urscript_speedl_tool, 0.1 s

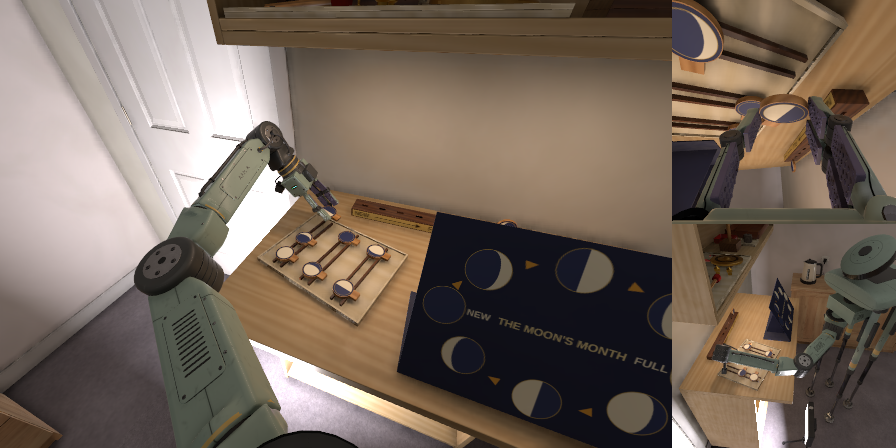R -25 427 603, 60 80 -3, 19 -11 98, 48. Base. Camera 510, 0 63 78, 100 0 0

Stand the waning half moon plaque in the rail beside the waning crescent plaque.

speedl(in_tool([-0.225, 0.060, 0.111, -0.29, 0.43, 1.00]), a=5)
rq_move(172)
set_base([0.000, 0.000, 0.00])
